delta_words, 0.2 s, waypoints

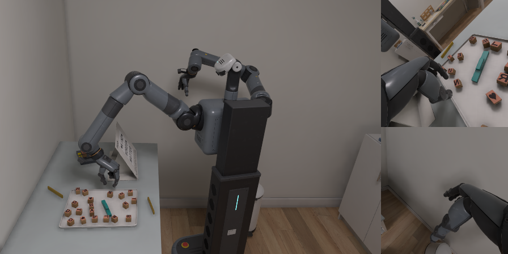R 12 628 1856, 0 100 0, -32 0 95, 96, tips 17 -13 122, 29 106 123, 6 107 125, -18 107 121. L -300 893 1235, 0 100 0, -100 0 7, 16, tips 17 -23 123, 26 -69 125, 6 -44 75, -13 -40 66. Base. Camera 959, 4 42 91, 100 -8 0

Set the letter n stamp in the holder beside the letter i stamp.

R right 0 L right 4 down 9 near 8 tipaway 0 close 1t500500500i500500500m500500500r500499499 B500500500
